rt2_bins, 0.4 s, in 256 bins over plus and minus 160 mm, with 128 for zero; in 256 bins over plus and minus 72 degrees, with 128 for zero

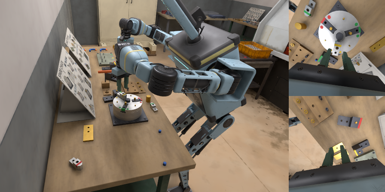R 384 -432 182, 0 -1 -100, 95 -31 0, 22. L 488 -13 150, 0 0 -100, 87 49 0, 36. Base. Camera 672 862 661, -29 -80 -53, -95 29 8

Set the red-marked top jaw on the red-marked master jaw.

0 128 128 128 128 128 128 204 128 128 128 128 128 128 172 155 139 127
